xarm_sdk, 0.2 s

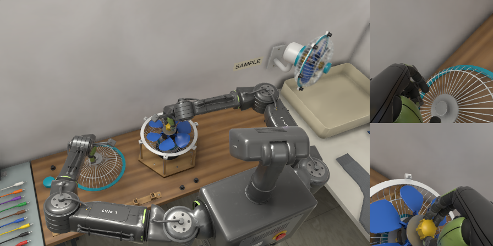R 527 44 178, 0 0 -100, 100 -8 0, 16, tips 10 31 123, 23 63 125, 6 61 124, -10 41 59, -21 41 53. L 566 362 93, 0 0 -100, -98 22 0, 25, tips 16 -19 107, 16 -75 108, 6 -43 74, -10 -40 66, -21 -39 59. Base. Camera -281 403 1222, 58 -31 -76, -41 -91 6
right.set_servo_cartesian([526.8, 44.4, 178.0, 179.9, 0.0, 85.3])
right.set_gripper_position(144)
right.move_thumb(9.8, 30.8, 122.9)
right.move_index(23.3, 62.9, 124.6)
right.move_middle(5.9, 61.2, 124.1)
right.move_ring(-10.0, 40.5, 59.3)
right.move_little(-21.3, 40.5, 53.4)
left.set_servo_cartesian([566.2, 362.5, 92.6, 179.9, 0.0, -102.5])
left.set_gripper_position(224)
left.move_thumb(16.3, -18.9, 106.6)
left.move_index(16.5, -75.0, 107.7)
left.move_middle(6.2, -43.4, 74.4)
left.move_ring(-10.0, -40.1, 65.8)
left.move_little(-21.4, -39.1, 59.4)
base.move(0.0, 0.0, 0.0)

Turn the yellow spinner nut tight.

right.set_servo_cartesian([527.8, 46.6, 178.9, 179.9, 0.1, 61.3])
right.set_gripper_position(9)
right.move_thumb(20.8, 61.8, 109.9)
right.move_index(21.7, 49.1, 119.7)
right.move_middle(5.2, 49.0, 118.6)
right.move_ring(-10.0, 41.5, 56.3)
right.move_little(-21.4, 41.5, 51.4)
left.set_servo_cartesian([566.5, 362.4, 92.4, 179.9, 0.0, -102.5])
left.set_gripper_position(227)
left.move_thumb(15.9, -18.4, 106.6)
left.move_index(16.5, -75.2, 107.7)
left.move_middle(6.0, -43.5, 74.6)
left.move_ring(-10.1, -40.4, 66.5)
left.move_little(-21.1, -39.1, 60.1)
